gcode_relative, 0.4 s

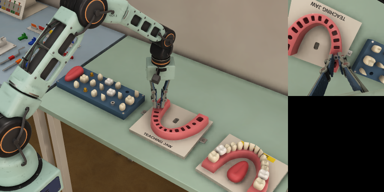R 597 -89 69, 0 1 -100, -63 78 0, 14. Base. Camera -326 -671 1002, 63 44 -64, 58 -81 1

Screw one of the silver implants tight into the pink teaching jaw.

G91 G1 X0.1 Y-0.2 Z-0.4 A0.1 B0.0 C-47.7 S0.1
